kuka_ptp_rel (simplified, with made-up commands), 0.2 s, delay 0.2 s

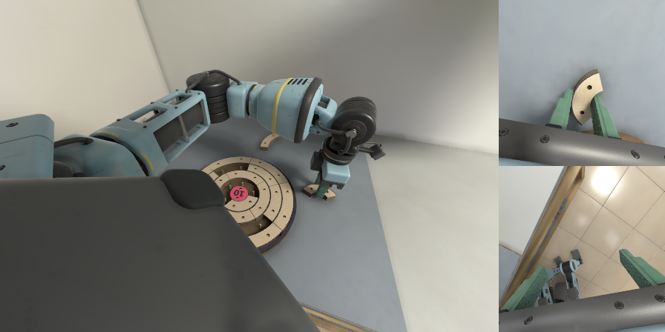R joints 152 74 -90 129 -68 105 -112, 376 -328 181, 0 0 -100, -17 -99 0, 110. L joints 122 37 -87 103 -92 92 14, 524 157 33, 0 -1 -100, -79 -61 0, 29. Torso joints 270. Base. Head 52 47. Camera 204 63 410, 42 54 -73, 79 -62 0

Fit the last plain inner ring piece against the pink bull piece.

L: PTP_REL {A1 1.87, A2 0.45, A3 1.55, A4 0.60, A5 2.13, A6 2.23, A7 -0.18}
L: GRIP(25.9)
